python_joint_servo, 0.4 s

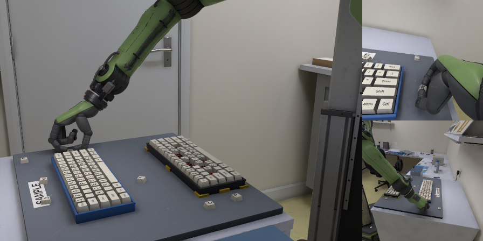R joints -47 74 65 0 133, 277 -695 13, 31 14 -94, 47 -88 2, 5, tips 17 31 106, 18 58 108, 7 43 70, -10 41 62. Torso joints 790. Base. Camera 1009 -76 364, -88 -38 -28, -40 92 1
arm.servo_j([-0.819, 1.286, 1.129, -0.007, 2.313])
arm.gripper.move(0.005)
arm.move_thumb(0.017, 0.031, 0.106)
arm.move_index(0.018, 0.058, 0.108)
arm.move_middle(0.007, 0.043, 0.070)
arm.move_ring(-0.010, 0.041, 0.062)
torso.move(0.790)
base.move(0.000, 0.000, 0.000)

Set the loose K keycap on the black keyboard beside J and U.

arm.servo_j([-0.897, 1.365, 1.125, 0.058, 2.320])
arm.gripper.move(0.001)
arm.move_thumb(0.017, 0.033, 0.105)
arm.move_index(0.018, 0.055, 0.107)
arm.move_middle(0.007, 0.043, 0.069)
arm.move_ring(-0.010, 0.041, 0.061)
